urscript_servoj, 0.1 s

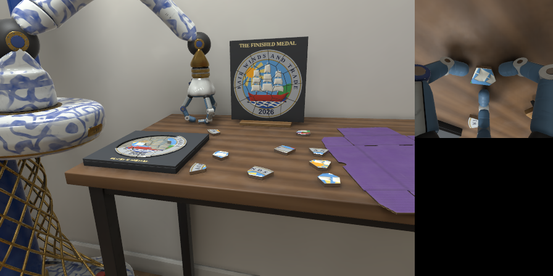R joints -57 49 -25 95 28 42 8, 451 306 3, 0 -1 -100, 99 16 0, 48, tips 0 -32 133, 27 16 133, -28 16 133. Torso joints 540. Base. Camera 738 -608 246, -27 91 -30, 96 27 -5
servoj([-0.9868, 0.8626, -0.4446, 1.6625, 0.4932, 0.7377, 0.1474])
rq_move(169)
set_thumb([0.000, -0.032, 0.133])
set_index([0.027, 0.016, 0.133])
set_middle([-0.028, 0.016, 0.133])
set_torso([0.540])
set_base([0.000, 0.000, 0.0000])

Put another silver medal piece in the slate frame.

servoj([-0.9805, 0.8751, -0.4367, 1.6627, 0.4985, 0.7233, 0.1431])
set_thumb([0.000, -0.032, 0.132])
set_middle([-0.028, 0.016, 0.132])
set_base([0.000, 0.000, -0.0002])
